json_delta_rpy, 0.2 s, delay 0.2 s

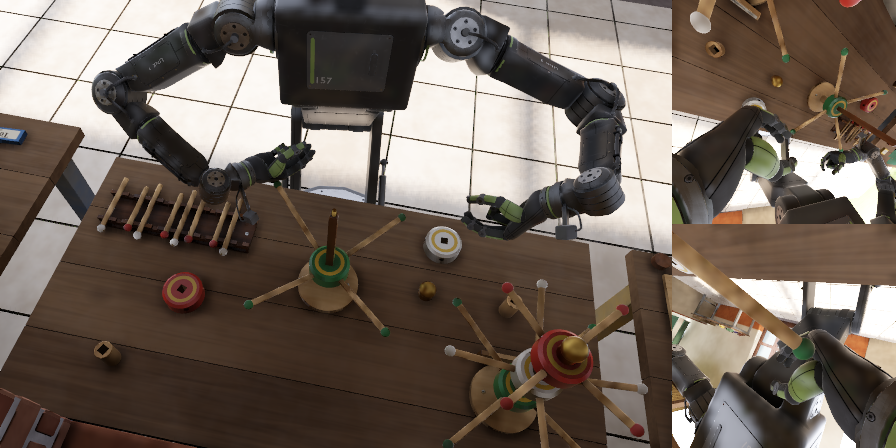R 145 -84 178, -42 77 49, -43 31 -85, 30, tips 15 25 125, 24 69 126, 6 69 126, -10 40 66, -22 39 59. L 360 249 278, -45 -87 -21, -27 -9 96, 30, tips 15 -24 124, 23 -70 126, 7 -69 125, -10 -40 66, -21 -39 60. Base. Camera 893 -44 1073, -52 3 -85, -2 100 5

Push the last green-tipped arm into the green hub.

{"right": {"position": {"x": 1.1, "y": 3.1, "z": 2.7}}, "left": {"grip": 0.31}}
